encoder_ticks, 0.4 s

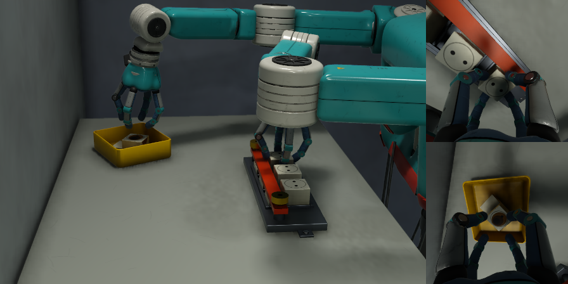R joints 97 18 -67 30 80 -87 -133, 668 -118 82, 18 -2 -98, -94 27 -18, 47, tips 0 -30 123, 31 0 123, 0 31 123, -31 0 123. L joints 94 26 -72 111 -95 92 110, 359 2 50, 12 1 -99, 99 12 12, 41, tips 0 27 123, 27 0 123, 0 -27 123, -27 0 123. Torso joints 336. Base. Camera 448 1200 508, 4 -94 -34, -100 -4 0
3151,2250,1285,2389,2954,1060,539,47,0,-30,123,31,0,123,0,31,123,-31,0,123,3113,2346,1227,3309,970,3094,3299,41,0,27,123,27,0,123,0,-27,123,-27,0,123,336,0,0,2048

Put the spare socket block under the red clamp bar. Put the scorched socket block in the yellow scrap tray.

3151,2249,1285,2389,2954,1060,538,41,0,-27,123,28,0,123,0,27,123,-28,0,123,3112,2346,1226,3310,969,3093,3300,49,0,32,123,31,0,123,0,-32,123,-31,0,123,335,0,0,2048
